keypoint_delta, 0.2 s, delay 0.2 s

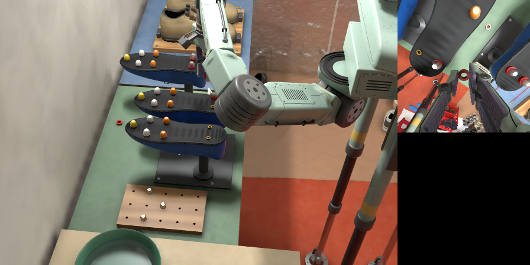R 25 886 1153, 0 100 0, -49 0 87, 18. Base. Camera 1869, 0 70 71, 100 0 0

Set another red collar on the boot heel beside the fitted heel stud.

R503465481507501511495501490 B500500500
